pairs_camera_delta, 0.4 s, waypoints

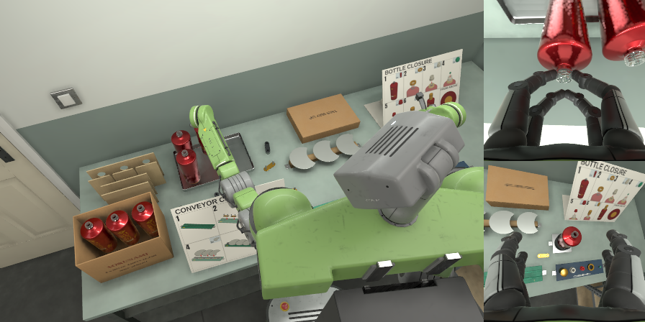R 626 -153 1210, 12 -10 99, 91 -38 -15, 126, tips 18 -74 147, 18 74 147, -18 74 147, -18 -74 147. L -174 -184 1432, -12 -10 99, -97 24 -10, 18, tips 19 17 146, 18 -18 146, -18 -4 147, -18 6 146. Base. Camera 1297, -6 -57 -82

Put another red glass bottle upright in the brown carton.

R: position x=+1 y=+1 z=-1 rotation rx=+0.1 ry=-0.1 rz=+0.1 index index_x=+0 index_y=+0 index_z=+0 middle middle_x=+0 middle_y=+0 middle_z=+0 | L: position x=-19 y=-78 z=-142 rotation rx=-0.2 ry=-1.8 rz=-2.5 grip=-15 thumb thumb_x=+0 thumb_y=-20 thumb_z=-9 index index_x=+0 index_y=+29 index_z=-15 middle middle_x=+0 middle_y=+30 middle_z=-20 ring ring_x=+0 ring_y=-30 ring_z=-19 | base forward=+0 left=+0 turn_left=+0.0
